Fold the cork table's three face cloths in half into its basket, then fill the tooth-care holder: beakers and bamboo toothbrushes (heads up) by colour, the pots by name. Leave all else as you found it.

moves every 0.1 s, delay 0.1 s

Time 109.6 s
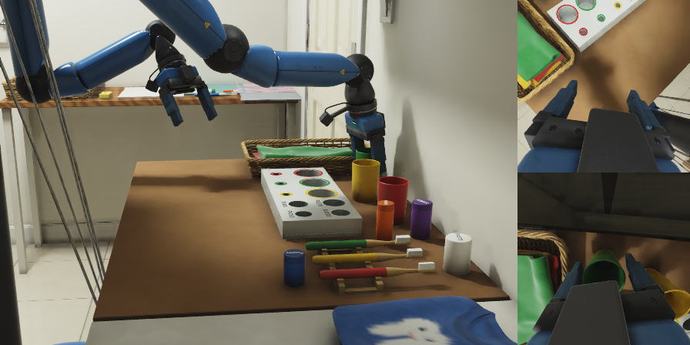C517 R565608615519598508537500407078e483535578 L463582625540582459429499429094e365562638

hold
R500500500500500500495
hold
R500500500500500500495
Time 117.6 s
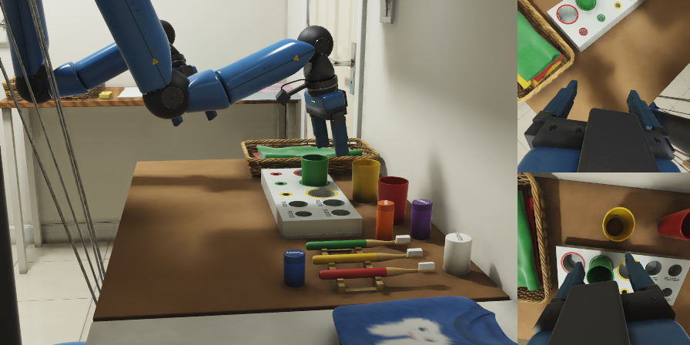C517 R542591590519598508539500408076e457555561 L463582625540582459429499429094e365562638

R529503496500497500500
R528507496500497500500
R526511497500497499500
R516519498
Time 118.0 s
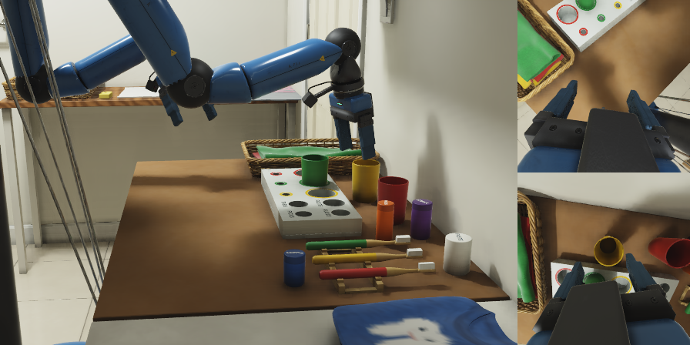C517 R555593588518598509543500410079e468550563 L463582625540582459429499429094e365562638

R507525500
R502525501
R500521500
R499516500
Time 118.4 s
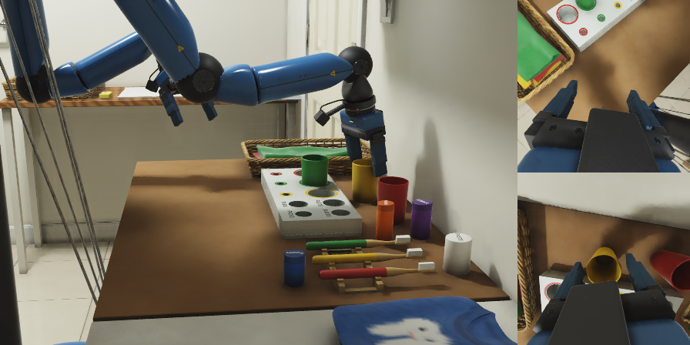C517 R560603588519598509545500411079e471548563 L463582625540582459429499429094e365562638

R500510500
R500505500
hold
hold
